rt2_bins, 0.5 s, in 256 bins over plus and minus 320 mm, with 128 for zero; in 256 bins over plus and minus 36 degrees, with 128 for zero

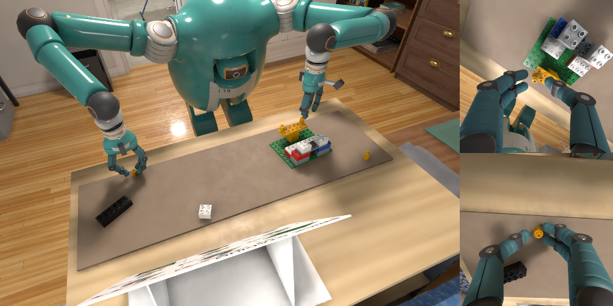R 342 -445 815, 0 0 -100, -5 100 0, 19, tips 0 -19 145, 12 17 147, -12 18 147. L 431 123 899, -3 4 -100, 54 -84 -5, 26, tips 0 22 145, 12 -21 146, -12 -21 147. Base. Camera 1004 -380 1436, -67 26 -70, 41 91 -5

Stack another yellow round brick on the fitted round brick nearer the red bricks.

0 128 128 128 128 128 128 246 128 131 128 128 125 128 128 125 128 173 156 126 123 122 115 203 128 128 128 128 128 128 128 128 128 128 128 128
